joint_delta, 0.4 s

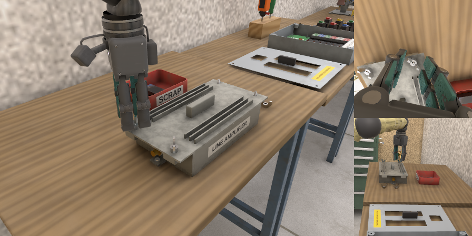R joints 115 33 75 95 -69 -88 10, 763 -84 93, 0 1 -100, 75 -66 -1, 38. Torso joints 452. Camera 466 253 352, 44 -73 -52, -86 -51 -1

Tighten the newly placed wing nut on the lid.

R470507540504473477038462
